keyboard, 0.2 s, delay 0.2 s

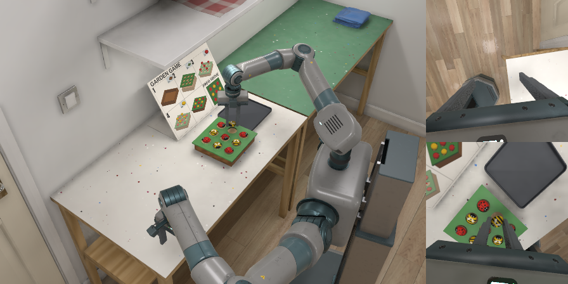R 63 1298 1480, 0 100 0, 100 0 1, 33. L -128 1218 773, 0 100 0, -80 0 60, 128. Base. Camera 1390, -1 69 72, 100 2 0

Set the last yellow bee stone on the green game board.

R> a1 f15 s1 x10
